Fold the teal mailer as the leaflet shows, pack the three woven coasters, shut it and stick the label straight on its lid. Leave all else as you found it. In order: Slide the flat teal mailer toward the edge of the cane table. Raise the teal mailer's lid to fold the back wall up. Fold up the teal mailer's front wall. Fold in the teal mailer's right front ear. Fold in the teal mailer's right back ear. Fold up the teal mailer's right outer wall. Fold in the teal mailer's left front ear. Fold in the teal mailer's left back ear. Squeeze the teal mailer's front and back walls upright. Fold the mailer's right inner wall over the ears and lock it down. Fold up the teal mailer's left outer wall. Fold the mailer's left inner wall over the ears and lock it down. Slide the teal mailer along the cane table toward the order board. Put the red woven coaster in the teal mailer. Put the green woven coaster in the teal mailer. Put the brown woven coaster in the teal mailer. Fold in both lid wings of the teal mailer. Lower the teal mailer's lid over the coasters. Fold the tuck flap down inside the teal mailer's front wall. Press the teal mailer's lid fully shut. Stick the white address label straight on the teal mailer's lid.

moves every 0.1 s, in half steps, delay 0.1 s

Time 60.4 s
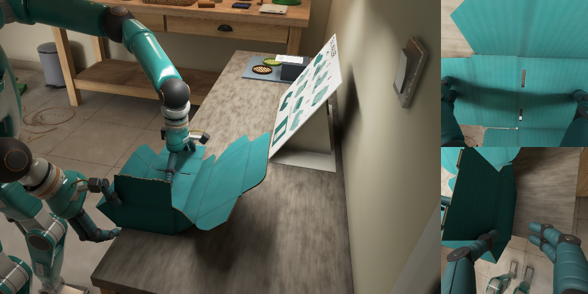C534 R448629373549583528499533406048t500466646i512532647m488532647e372544311 L476645431501600501479501402126t500598629i512403632m488403632e434564488

R513474534500510518500e533470531
R509440521498516521500t500495501e523450526
R503428515496524529500
R503426515494532533500t500497500
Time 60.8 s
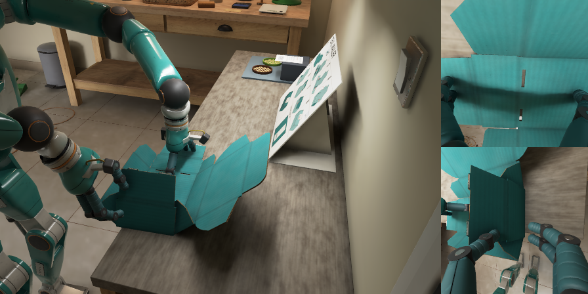C534 R450621378539589524486532406048t500466646i512531647m488531647e379538317 L476645431501600501479501402126t500598629i512403632m488403632e433564488

R507432522494538533500
R507442529494542533500t500499500
R508460532496546529500t500501499
R508474532497548526500t500503499
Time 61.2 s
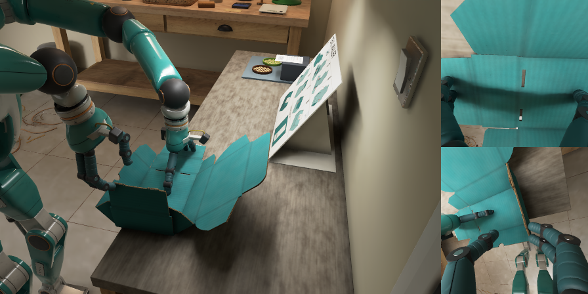C534 R451607383522597512453521415049t500465646i512531647m488531647e385528326 L476645431501600501479501402126t500598629i512403632m488403632e434564488

R510486532499546522500t500503499
R510494532500542518500
R508498523499528511500
R506500510499514506500t500501500
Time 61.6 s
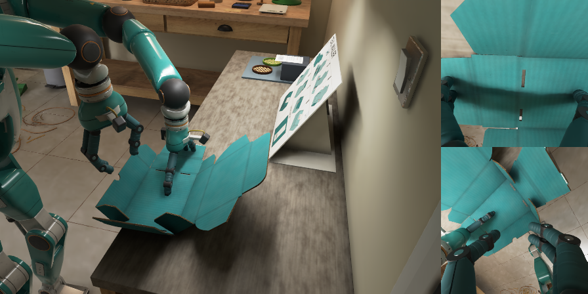C534 R452604390511599506424512436047t500467645i512531647m488531647e393526338 L476645431501600501479501402126t500598629i512403632m488403632e434564488

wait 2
R503502499500500500500
hold
R508506502500504500500 L494528506
R528522503500526504500e517508527 L496494516497502505500
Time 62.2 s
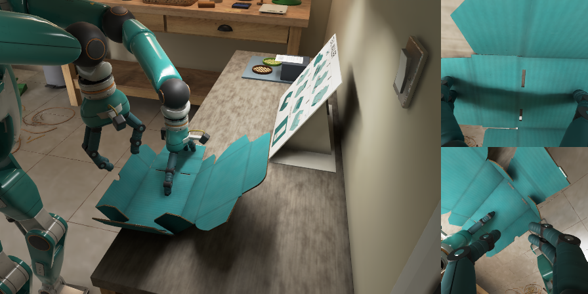C534 R452604391510599505423511438046t500468645i512531647m488531647e393526339 L476645431501600501479501402126t500598629i512403632m488403632e434564488

R546538507500548509500 L499458527495496509500
R555546511501560512500 L506440531487476516500i500506504
R550552513501562512500 L505440528481456526500t500491506i500509504m500508504
R535564514501562512500 L498458529479446534500t500483509i500515507m500515507
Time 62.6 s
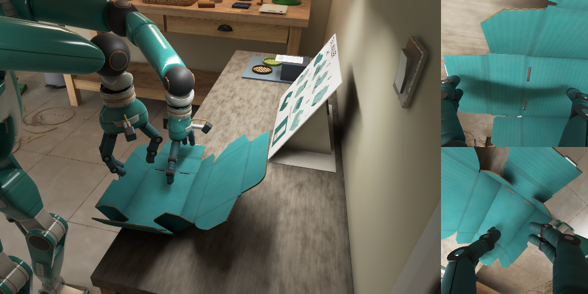C534 R460610392506600503407507463046t500468645i512531647m488531647e399530347 L477637435495600497486496401126t500590634i512410637m488410636e434560494

R523556512500548509500 L497472526483456527500t500500502i500508506m500506505
R510532507498524504500 L499490515492478514500t500498504i500507506m500506506
R501510503500506500500 Lt500497504i500507505m500506505
Lt500489506i500513503m500512504
